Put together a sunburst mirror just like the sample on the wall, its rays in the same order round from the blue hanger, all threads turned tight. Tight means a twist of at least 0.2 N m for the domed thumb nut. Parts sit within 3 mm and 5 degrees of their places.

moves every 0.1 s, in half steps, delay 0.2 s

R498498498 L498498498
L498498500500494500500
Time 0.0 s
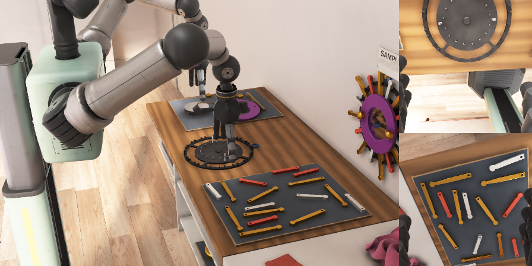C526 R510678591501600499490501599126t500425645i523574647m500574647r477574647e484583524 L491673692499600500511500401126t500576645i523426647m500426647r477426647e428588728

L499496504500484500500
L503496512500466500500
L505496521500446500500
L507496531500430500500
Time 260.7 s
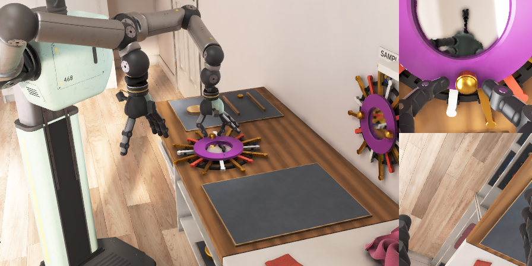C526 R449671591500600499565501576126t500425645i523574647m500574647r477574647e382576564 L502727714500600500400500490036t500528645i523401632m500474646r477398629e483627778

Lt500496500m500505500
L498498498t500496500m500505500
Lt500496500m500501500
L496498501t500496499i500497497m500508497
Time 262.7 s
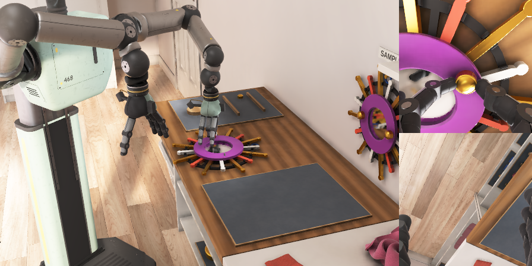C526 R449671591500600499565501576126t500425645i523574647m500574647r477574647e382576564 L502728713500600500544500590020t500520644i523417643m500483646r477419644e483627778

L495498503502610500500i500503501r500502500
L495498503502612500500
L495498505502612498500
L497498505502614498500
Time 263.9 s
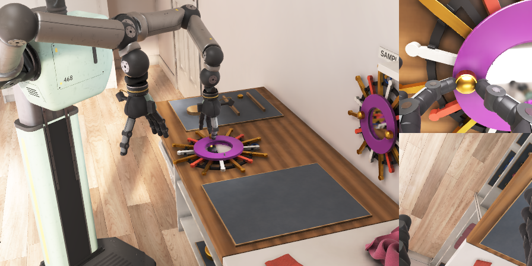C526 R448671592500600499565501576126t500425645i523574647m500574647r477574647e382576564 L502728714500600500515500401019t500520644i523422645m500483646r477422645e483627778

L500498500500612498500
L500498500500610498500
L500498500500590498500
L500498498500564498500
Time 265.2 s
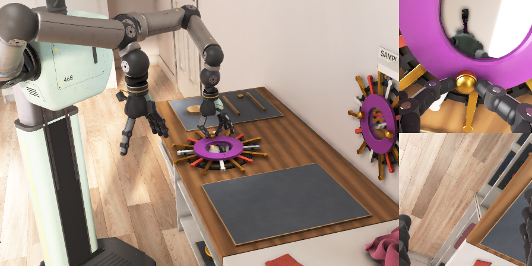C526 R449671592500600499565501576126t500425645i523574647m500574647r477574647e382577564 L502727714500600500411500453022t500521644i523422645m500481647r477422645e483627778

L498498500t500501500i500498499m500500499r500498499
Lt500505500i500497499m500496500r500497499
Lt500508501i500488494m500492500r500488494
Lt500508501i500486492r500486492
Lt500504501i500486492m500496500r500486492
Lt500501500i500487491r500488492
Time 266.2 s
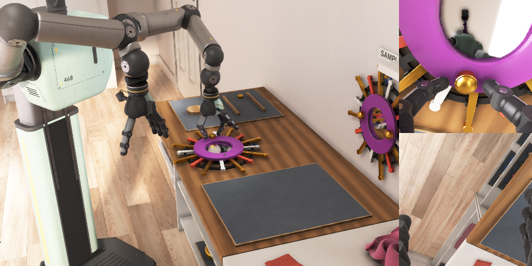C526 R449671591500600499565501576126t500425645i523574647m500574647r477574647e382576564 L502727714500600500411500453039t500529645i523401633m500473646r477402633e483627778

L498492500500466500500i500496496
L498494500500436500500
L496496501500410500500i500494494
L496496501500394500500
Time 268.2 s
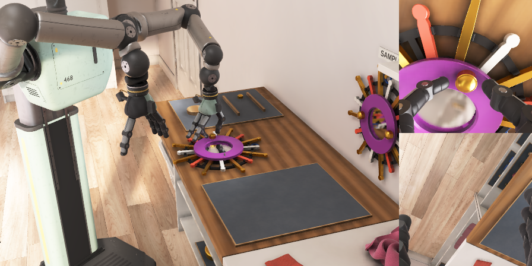C526 R449671591500600499565501576126t500425645i523574647m500574647r477574647e382576564 L502726714500600500573500569038t500529645i523402633m500473646r477398629e483627778

L498502500500422500500
L498502500500450500500
L498500500500478500500
Li500496496
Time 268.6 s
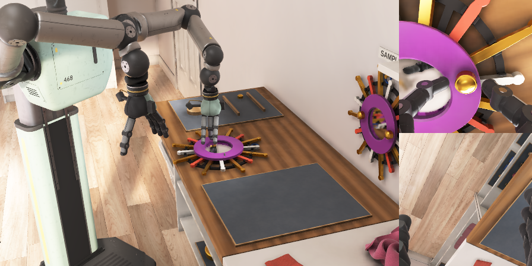C526 R449671591500600499565501576126t500425645i523574647m500574647r477574647e382576564 L502727714500600500509500600038t500529645i523402633m500473646r477398629e483627778

hold
hold
L498498498t500497500i500495495m500503500
L498500498t500495500m500505500
L498500498
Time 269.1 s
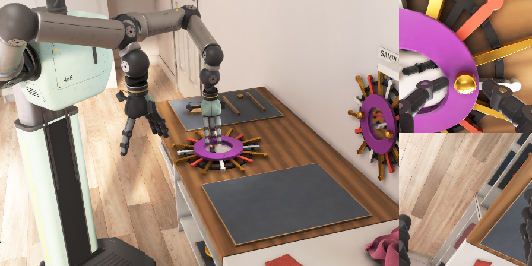C526 R449671591500600499565501576126t500425645i523574647m500574647r477574647e382576564 L502727714500600500499500600038t500529645i523403634m500473646r477398629e483627778

Lt500495500m500505500
Lt500495500m500505500
Lt500495500
Lt500501500m500505500
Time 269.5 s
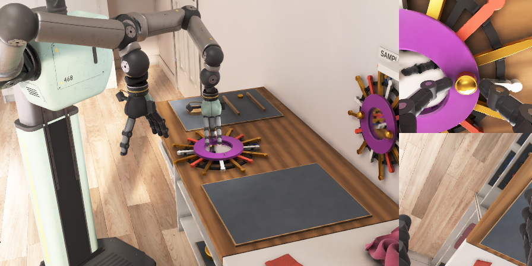C526 R449671591500600499565501576126t500425645i523574647m500574647r477574647e382576564 L502727713500600500499500600029t500524645i523402633m500478646r477398629e483628778

Lt500496499i500496496m500507498
Lt500485494i500498498m500523490r500504504
Lt500474488i500501501m500536480r500506505
Lt500471486i500504503m500539476r500506505
L498498500500504500500i500505504r500506505
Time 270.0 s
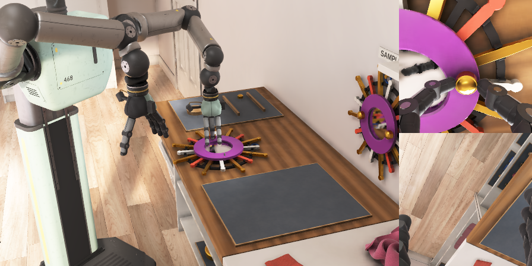C526 R449671591500600499565501576126t500425645i523574647m500574647r477574647e382576564 L502727713500600500499500600023t500522645i523402633m500482647r477398629e483628778

L498498500500518500500i500505504r500506505
L496496499500534498500i500505504m500539477r500507505
L496496499500554498500
L496498501500572500500
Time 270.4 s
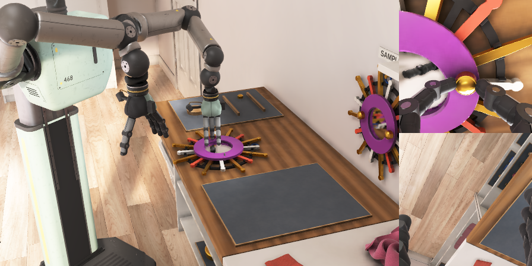C526 R449671592500600499565501576126t500425645i523574647m500574647r477574647e382576564 L502728713500600500505500600020t500520644i523407637m500483646r477405636e483628778

L496498501500578500500r500505503
L496496501502580498500
L496496501502580498500r500505503
L496498501500580500500
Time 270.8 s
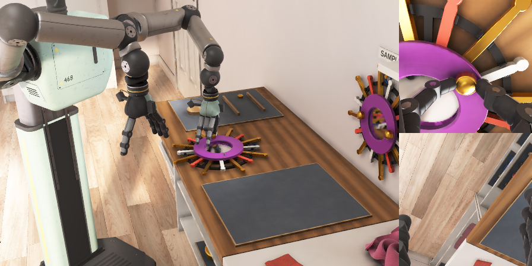C526 R449671591500600499565501576126t500425645i523574647m500574647r477574647e382576564 L502728714500600500551500586020t500520644i523412641m500483646r477411640e483627778

L498498500500580500500
L496496501500580498500r500502501
L496496499500582498500
L498498500502582498500
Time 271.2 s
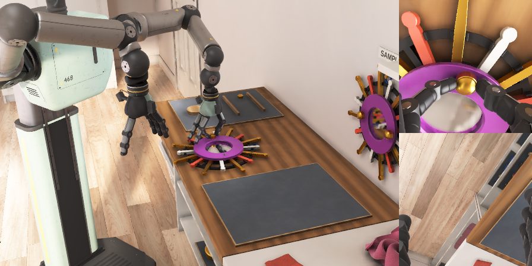C526 R449671591500600499565501576126t500425645i523574647m500574647r477574647e382576564 L502728714500600500591500542020t500520644i523413641m500483646r477416642e483627778

L498498500502580498500r500502501
L498496498500578498500
L498496500500580500500
L498498500500582500500
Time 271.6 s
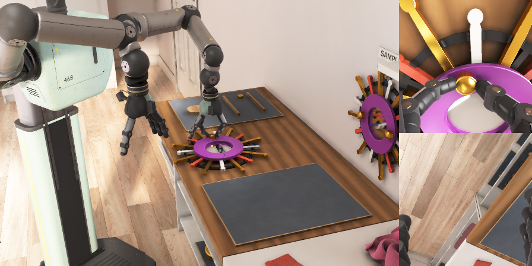C526 R449671591500600499565501576126t500425645i523574647m500574647r477574647e382576564 L502728714500600500598500483020t500520644i523413641m500483646r477417643e483627778

L498498498500582498500
L496496499500578498500
L496496501502580498500
L498498498502578498500
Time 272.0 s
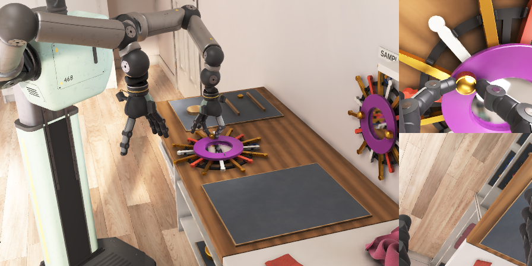C526 R449671591500600499565501576126t500425645i523574647m500574647r477574647e382576564 L502728714500600500572500430020t500520644i523413641m500483646r477418644e483627778

L498498498500566500500
L496496501500546500500
L496496501500524500500
L498498500500492500500
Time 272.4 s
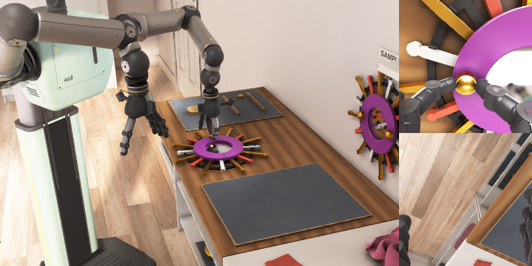C526 R449671591500600499565501576126t500425645i523574647m500574647r477574647e382576564 L502728714500600500529500404020t500520644i523413641m500483646r477418644e483628778

hold
hold
hold
hold
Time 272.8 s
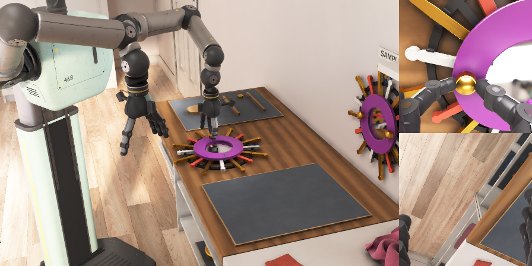C526 R449671591500600499565501576126t500425645i523574647m500574647r477574647e382576564 L502728714500600500520500402020t500520644i523413641m500483646r477418644e483627778

L496498499500510500500
L494498499500520500500
L494498499500530500500
L494498499500536500500
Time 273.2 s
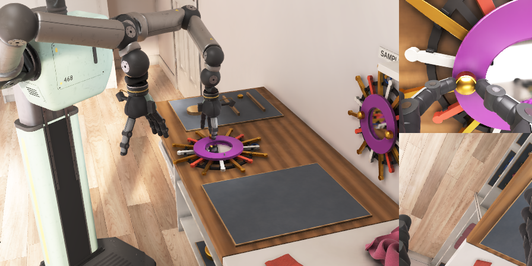C526 R449671591500600499565501576126t500425645i523574647m500574647r477574647e382576564 L502728714500600500516500401020t500520644i523413641m500483646r477418644e483628778

L492498500500540500500
L492498500500542500500
L492498500500532500500
L492500500500522500500
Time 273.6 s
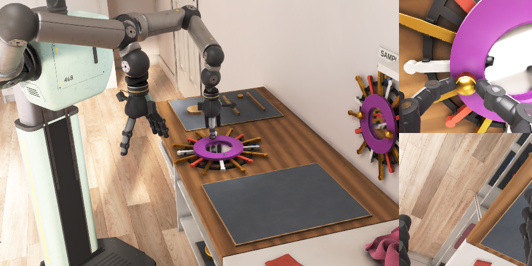C526 R449671591500600499565501576126t500425645i523574647m500574647r477574647e382576564 L502728714500600500491500400020t500520644i523413641m500483646r477418644e483627778

L492500500500518500500
L492498500500516500500
L492498502500514500500
L498498500500496500500
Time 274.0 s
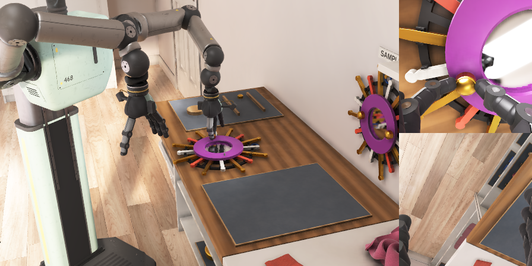C526 R449671591500600499565501576126t500425645i523574647m500574647r477574647e382576564 L502728714500600500475500403020t500520644i523413641m500483646r477418644e483627778

hold
hold
hold
hold
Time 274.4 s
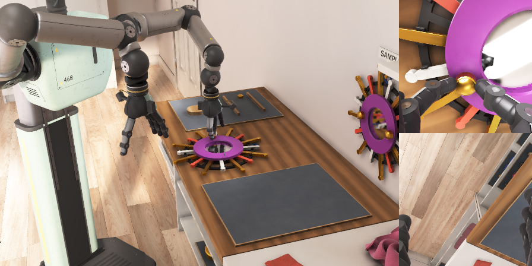C526 R448671591500600499565501576126t500425645i523574647m500574647r477574647e382576564 L502727714500600500476500403019t500520644i523413641m500483646r477418644e483627778

Lt500486495i500499500m500522491r500501500
L496500501t500499500m500501500r500499500
Lt500501500m500499500r500499500
hold
Lt500500499r500501500
Lt500501500m500500499
Lt500504500m500496500r500499499
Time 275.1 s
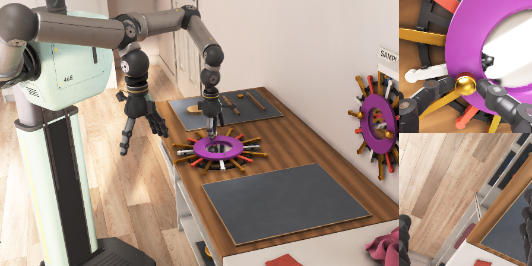C526 R448671591500600499565501576126t500425645i523574647m500574647r477574647e382576564 L502728714500600500476500403024t500522644i523412641m500480646r477417644e483627778

Lt500510500i500493495m500489500r500489493
Lt500515500i500489492m500486500r500486492
Lt500511500i500489492m500489500r500485489
Lt500506500i500491493m500494500r500488491
Li500495495
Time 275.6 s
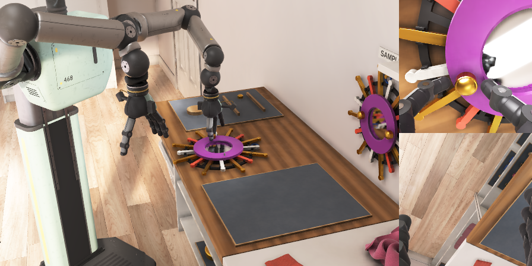C526 R449671592500600499565501576126t500425645i523574647m500574647r477574647e382576564 L502728714500600500476500403040t500530644i523407637m500472646r477411639e483627778

Li500497497r500495496
L498496498i500498498
hold
L498496500i500497498r500499499
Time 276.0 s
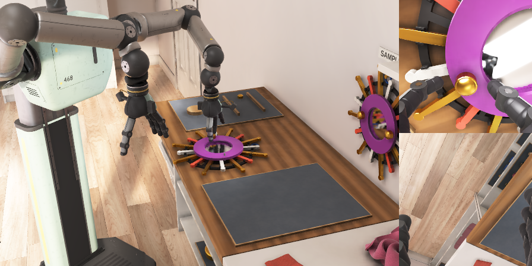C526 R449671591500600499565501576126t500425645i523574647m500574647r477574647e382576564 L502728714500600500476500403051t500535644i523400631m500467646r477399631e483628778

L498492500i500496496
L498484500i500497497
L496476501
L497470503502498500500
